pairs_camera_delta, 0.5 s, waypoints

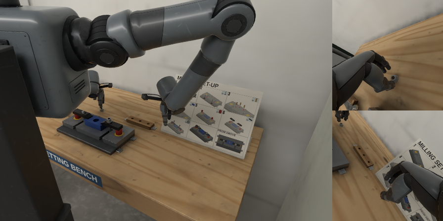R 0 39 951, -2 87 49, 11 -48 87, 35, tips 17 21 123, 26 72 124, 6 72 124, -13 40 66. L -379 -41 1256, -2 87 49, 20 49 -85, 35, tips 17 -20 124, 26 -73 125, 6 -72 124, -13 -40 66. Base. Camera 637, 2 -87 -49

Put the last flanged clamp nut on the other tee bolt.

R: position x=+0 y=+0 z=+0 grip=+1 thumb thumb_x=+0 thumb_y=+0 thumb_z=+0 index index_x=+0 index_y=-1 index_z=+0 middle middle_x=+0 middle_y=+1 middle_z=+0 ring ring_x=+0 ring_y=+0 ring_z=+0 | L: position x=-2 y=+26 z=+19 rotation rx=-0.1 ry=+0.5 rz=-0.1 grip=-1 thumb thumb_x=+0 thumb_y=+0 thumb_z=+0 index index_x=+1 index_y=-1 index_z=+0 ring ring_x=+0 ring_y=+0 ring_z=+0 | base forward=+0 left=+0 turn_left=+0.0
